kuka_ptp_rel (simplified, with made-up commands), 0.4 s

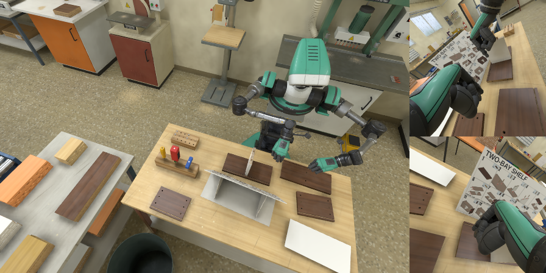R joints 102 27 -77 102 53 -91 85, 572 -3 179, 7 14 -99, 98 -20 5, 0, tips 21 44 80, 17 47 124, 7 43 74, -10 41 67, -22 39 60. L joints 97 63 -77 96 -54 56 143, 557 162 179, 2 -34 -94, -46 83 -31, 0, tips 21 -44 80, 18 -48 125, 6 -44 74, -10 -41 66, -22 -39 60. Torso joints 175. Base. Camera 1310 -230 1209, -57 -19 -80, -35 94 3

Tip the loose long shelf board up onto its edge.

R: PTP_REL {A1 -11.36, A2 6.33, A3 -2.10, A4 5.02, A5 -4.88, A6 19.68, A7 0.83}
L: PTP_REL {A1 -5.73, A2 3.57, A3 0.18, A4 -11.11, A5 9.36, A6 6.93, A7 -7.07}
